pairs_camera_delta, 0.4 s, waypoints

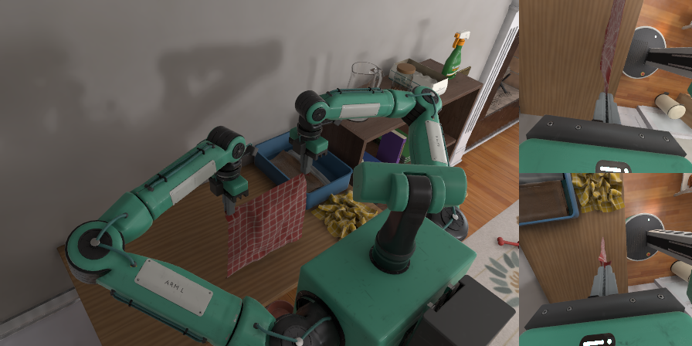R 136 -13 1255, -1 78 63, 63 50 -60, 2. L -80 95 1121, -1 78 63, 62 49 -61, 2. Base. Camera 1158, 4 -75 -66

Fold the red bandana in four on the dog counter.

R: position x=+0 y=+1 z=+1 grip=+2 | L: position x=-1 y=+1 z=+1 rotation rx=-0.1 ry=+0.0 rz=+0.0 grip=+1 | base forward=+0 left=+0 turn_left=+0.0
